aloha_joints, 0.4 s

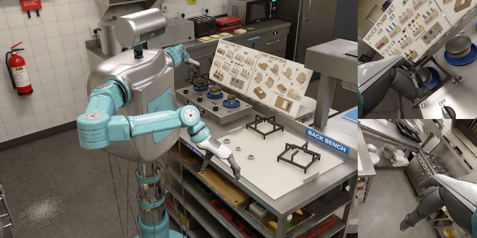R joints 106 63 -104 114 -115 65 -121, 491 -282 319, 0 0 -100, 100 0 0, 96, tips 15 -12 123, 21 106 124, 4 106 125. L joints -49 44 102 44 66 -66 -43, -119 824 175, 0 -1 -100, -51 -86 1, 30, tips 18 -17 124, 16 -80 125, 6 -45 63. Torso joints 492. Base. Camera 817 -1127 1006, -43 77 -47, 89 46 -5
[-0.864, 0.761, 1.776, 0.765, 1.159, -1.157, -0.743, 0.31, 0.018, -0.017, 0.124, 0.016, -0.080, 0.125, 0.006, -0.045, 0.063, 1.857, 1.093, -1.815, 1.998, -2.010, 1.128, -2.114, 1.00, 0.015, -0.012, 0.123, 0.021, 0.106, 0.124, 0.004, 0.106, 0.125, 0.492, 0.000, 0.000, 0.000]

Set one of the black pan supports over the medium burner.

[-0.840, 0.768, 1.767, 0.720, 1.161, -1.114, -0.784, 0.15, 0.020, -0.062, 0.107, 0.022, -0.031, 0.105, 0.006, -0.045, 0.063, 1.856, 1.094, -1.816, 1.997, -2.011, 1.127, -2.115, 1.00, 0.015, -0.012, 0.123, 0.021, 0.106, 0.124, 0.004, 0.106, 0.125, 0.492, 0.000, 0.000, 0.000]
